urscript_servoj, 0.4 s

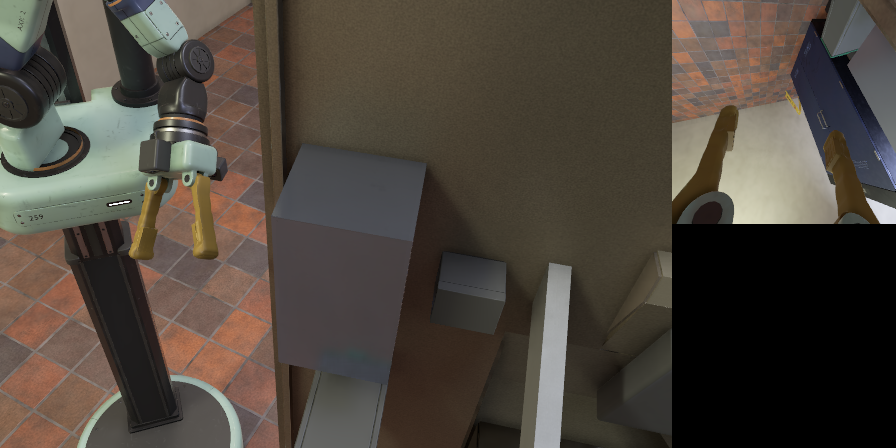R joints -67 15 133 -70 56 -3, 309 145 1208, 74 -25 -63, 62 63 47, 100. Torso joints 940. Camera 834 160 1739, -67 24 -70, 30 95 4
servoj([-1.1751, 0.2636, 2.3176, -1.2139, 0.9777, -0.0477])
rq_move(0)
set_torso([0.940])

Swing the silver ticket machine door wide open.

servoj([-0.9158, 0.2074, 2.1951, -1.0362, 0.7839, -0.2339])
